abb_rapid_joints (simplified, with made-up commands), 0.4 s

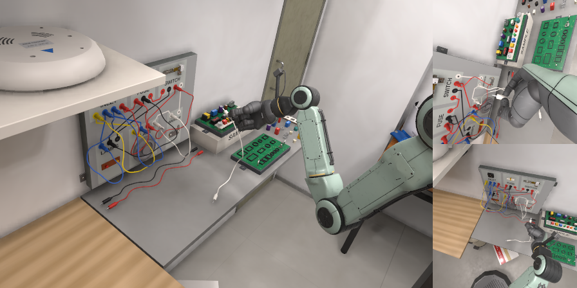R joints -10 15 124 29 -95 97, 595 253 258, 15 95 -27, 64 -30 -70, 0, tips 22 42 128, 25 66 131, 8 54 75, -14 52 67. Torso joints 732. Base. Camera -302 610 790, 78 -29 -55, -26 -96 13
MoveAbsJ [-10.3,14.8,124.0,28.6,-94.9,96.8], v10, fine, tool0;
g_MoveTo 0.0;
Set_thumb [22.3,42.3,128.3];
Set_index [24.7,66.4,130.7];
Set_middle [8.3,54.1,75.5];
Set_ring [-13.5,51.8,67.3];
Set_torso [731.9];
Set_base [0.0,0.0,0.0];

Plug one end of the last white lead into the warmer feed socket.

MoveAbsJ [-11.6,23.6,103.7,30.0,-100.7,107.7], v300, fine, tool0;
g_MoveTo 0.5;
Set_thumb [23.2,47.5,126.0];
Set_index [25.7,61.6,128.3];
Set_middle [8.3,53.9,75.8];
Set_ring [-13.5,51.9,67.4];
